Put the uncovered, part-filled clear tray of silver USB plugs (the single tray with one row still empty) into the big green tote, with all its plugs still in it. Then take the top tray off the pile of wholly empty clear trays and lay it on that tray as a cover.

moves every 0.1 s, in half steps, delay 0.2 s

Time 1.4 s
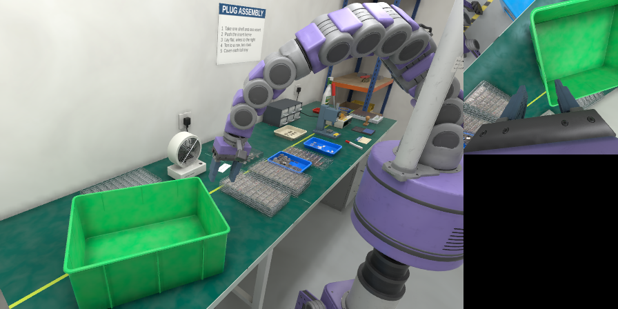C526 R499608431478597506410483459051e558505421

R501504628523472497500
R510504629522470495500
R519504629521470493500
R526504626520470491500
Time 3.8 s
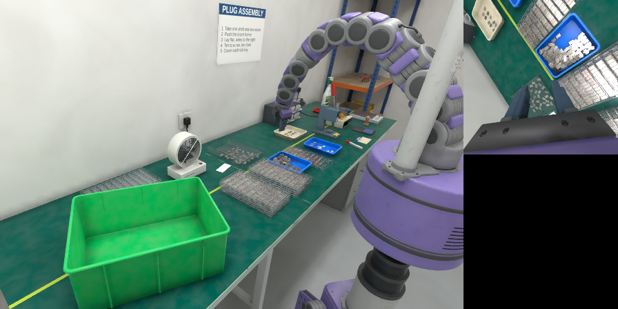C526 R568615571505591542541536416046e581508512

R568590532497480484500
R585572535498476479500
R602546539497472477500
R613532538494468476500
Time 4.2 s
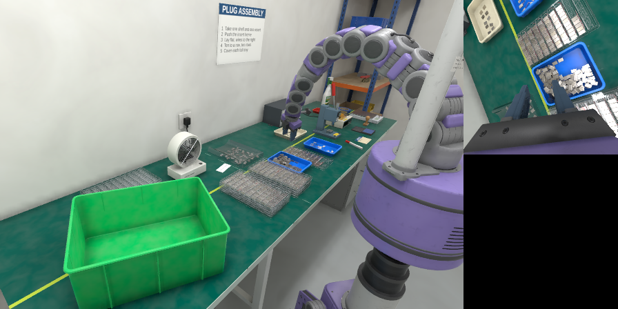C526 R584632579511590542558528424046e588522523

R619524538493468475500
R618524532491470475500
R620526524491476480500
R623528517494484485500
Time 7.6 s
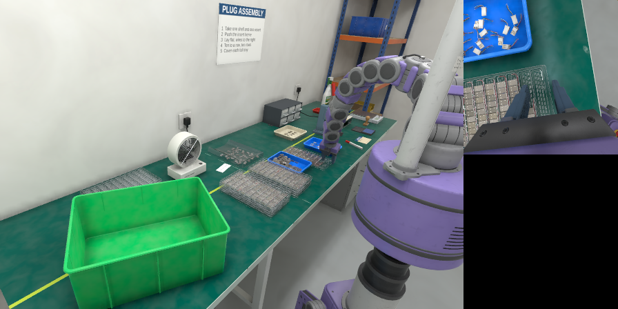C526 R646667589526591533579500439046e631553546

R503508497
R501496497
hold
R502498499
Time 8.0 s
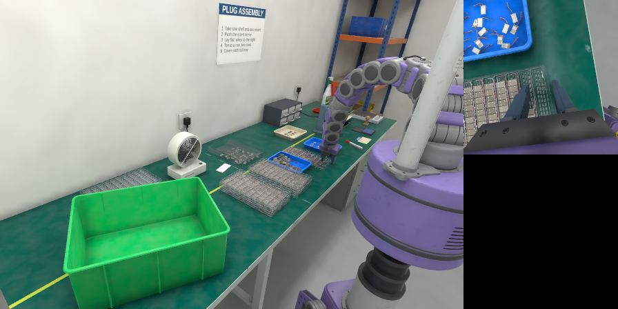C526 R645668589525591534579501439046e632555546

hold
hold
hold
R503496497
hold
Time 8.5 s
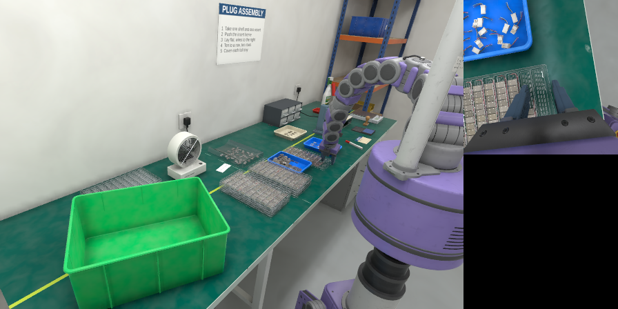C526 R645668589525591533579500439046e632555546

hold
R500496500500500500460
R500496500500500500460
R501496497500500500460
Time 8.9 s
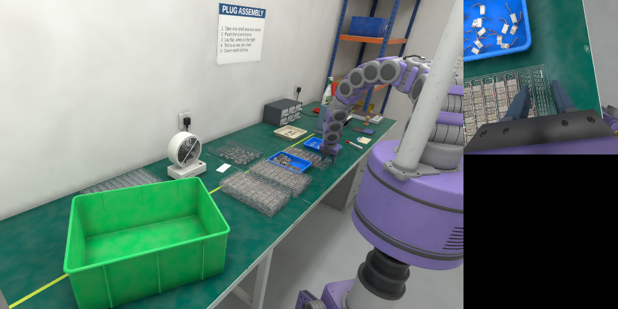C526 R646668589525591533579500439046e632554546

R501498497
hold
hold
hold
hold
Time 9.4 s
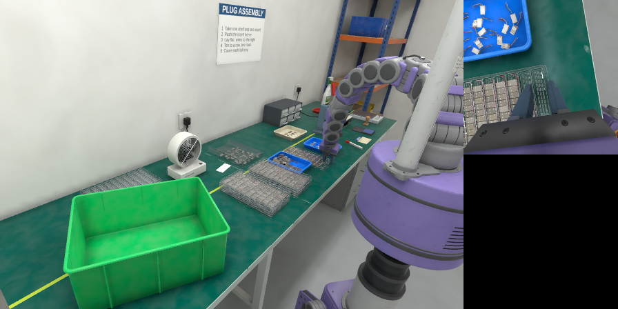C526 R646668589526591533579500439031e632554546

R502492499
R502486499
R499476498
R497466499
R497450499
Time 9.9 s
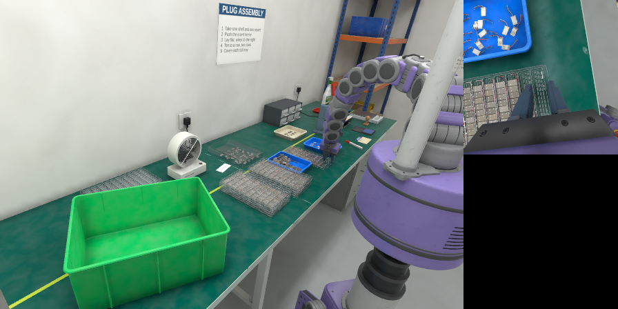C526 R646666589526591533579499439031e631553546

R494440496
R486428493
R472420490500498500500
R450418485
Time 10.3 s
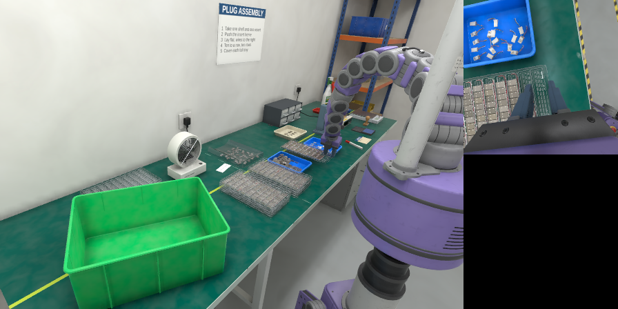C526 R645655589526591533579500439031e628544545

R432420479499496503500
R421424473499496503500
R416426473501496502500
R416430467499496503500
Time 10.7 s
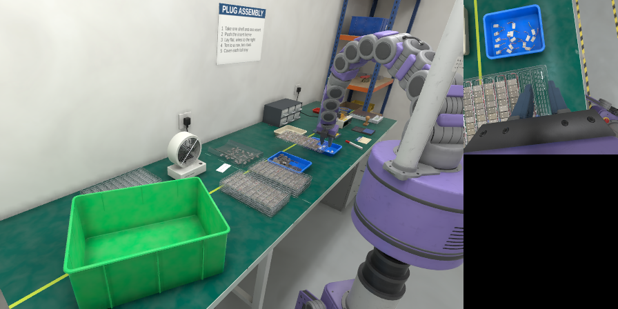C526 R633639586525591534581500441031e619528540

R419428465499494503500
R424428461498494501500
R423428459
R420432456501496502500
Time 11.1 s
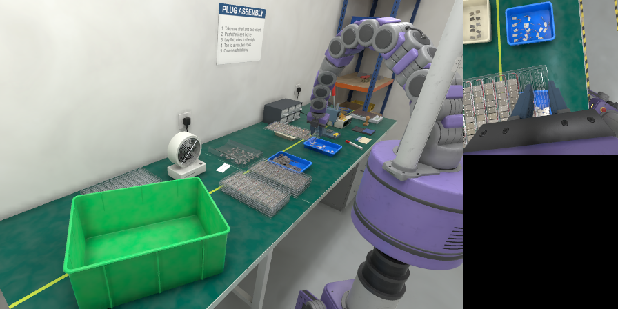C526 R616624579523591534583500444031e608514531

R420440452501494502500
R416454447499494503500
R413468440499494503500
R414484433501494502500
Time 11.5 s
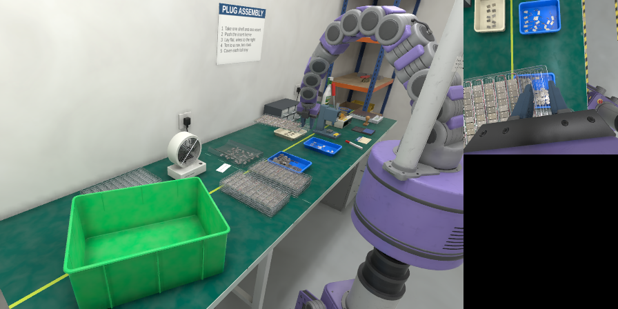C526 R598611569522591535585499448031e598503520

R414494428501492502500
R418498427499492503500
R423496422499494503500
R427496418501494502500
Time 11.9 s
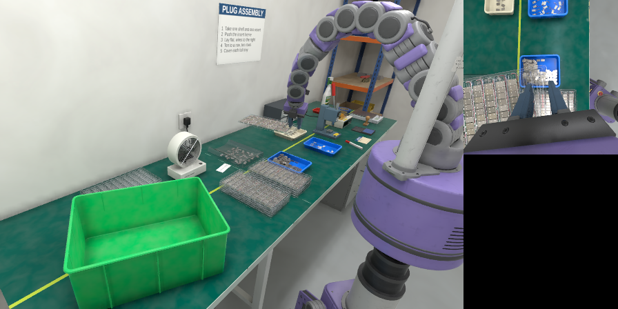C526 R580608555521591536588499452031e586500507

R430496415501492502500
R436496412501492502500
R440496413501494502500
R450496419501494502500
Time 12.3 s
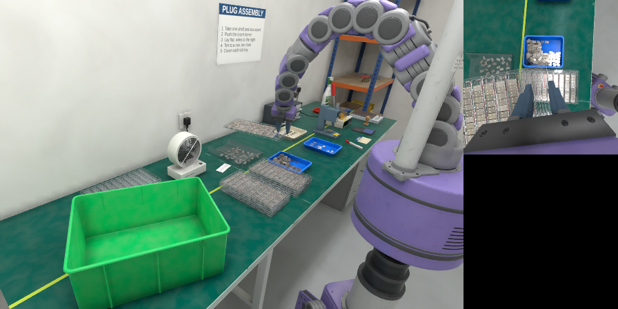C526 R563608537519591537590499457031e574499492

R459496431501494502500
R472496447
R481496462
R491496480499498503500
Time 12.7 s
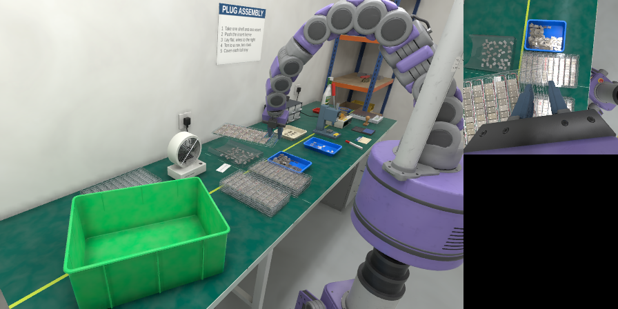C526 R553608521518590539592499461031e566500476

hold
R502496499502500504500
hold
hold
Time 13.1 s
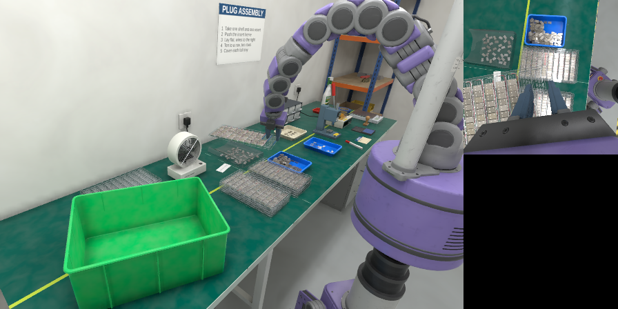C526 R551608517517591539592499462031e565499473

B500500501
B499502507
B498505518
B497509531
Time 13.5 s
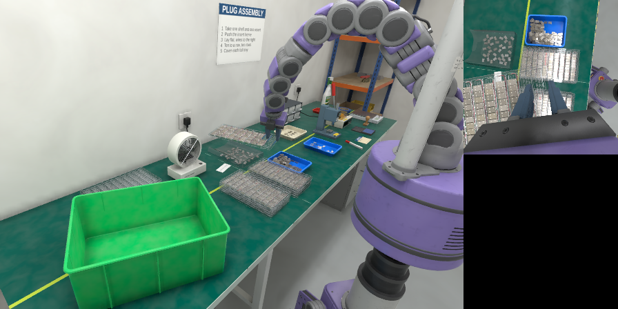C526 R551608517517591539592500462031e564500472

B496512543
B495515554
B494517563
B492518570
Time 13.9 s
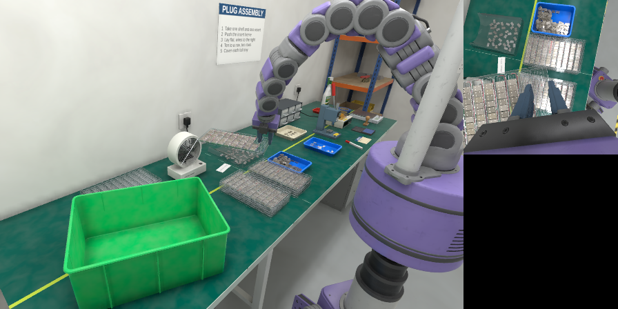C526 R539608503512591540596500472031e558500462

B492519574
B492519576
B492520576
B492519573
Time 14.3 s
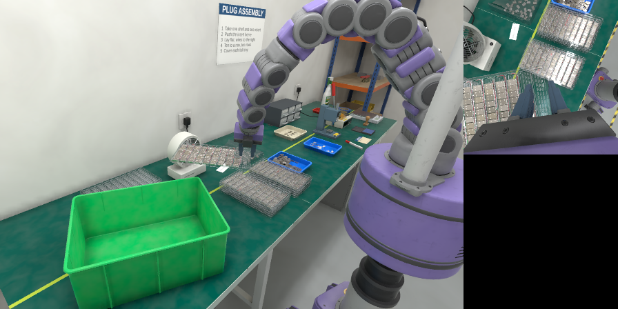C526 R519608471504590542600499493031e547500436

B492518567
B493516560
B495513551
B496510539
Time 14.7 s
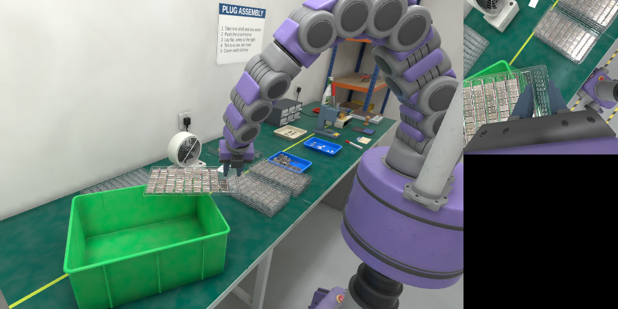C526 R507608435495590542599499514031e542500406

B497507527
B499504514
B504501506
B514499506
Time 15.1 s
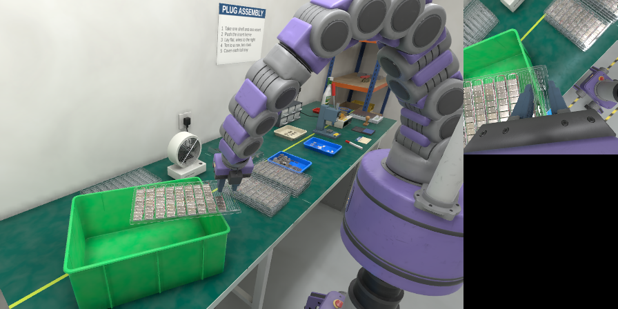C526 R504608416490590541597500525031e543499390

B528497513
B542497520
B552497525
B558496528
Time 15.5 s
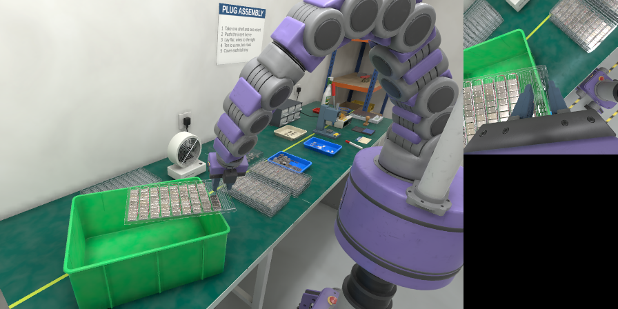C526 R499608418488590541596500528031e539499391

B560496529
B559496529
B555497527
B547497523
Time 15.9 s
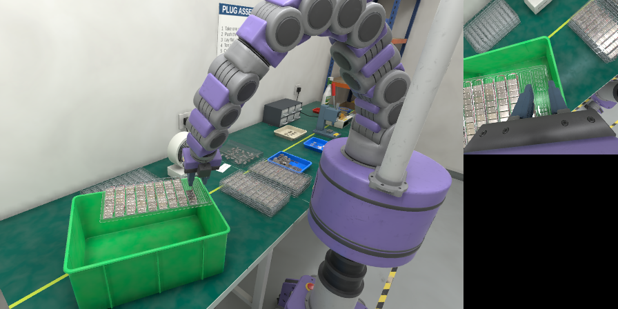C526 R480608424485591540594499535031e523500399

B535497517
B522498510
hold
hold
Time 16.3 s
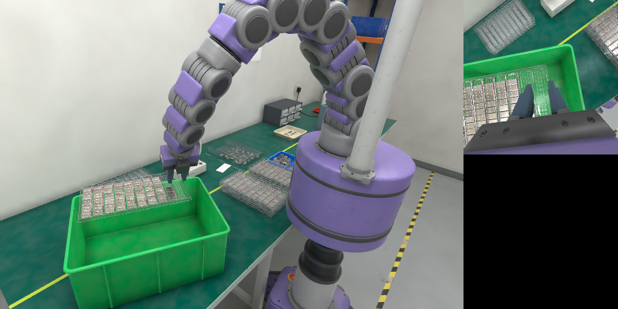C526 R465609426483591539591499541031e509500404

hold
hold
hold
hold
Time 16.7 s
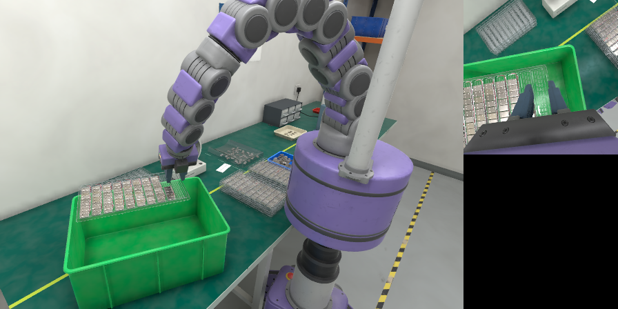C526 R465608426483590539591500542031e508500405

R504498502
R505516504
R508538506
R508562506
